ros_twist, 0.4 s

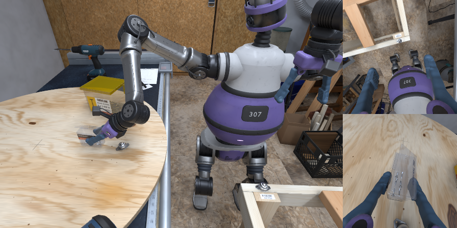R 391 -654 91, -9 -81 -58, -99 11 -1, 38. L 445 -18 295, 0 0 -100, 0 -100 0, 100. Camera 923 -346 557, -83 -4 -56, -5 100 -1

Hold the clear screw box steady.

right_twist: {linear: {x: -0.001, y: 0.001, z: 0.012}, angular: {x: 0.00, y: 0.00, z: 0.00}}
right_gripper: {position: 0.029}
left_twist: {linear: {x: 0.000, y: 0.000, z: 0.000}, angular: {x: 0.00, y: 0.00, z: 0.00}}
left_gripper: {position: 0.100}
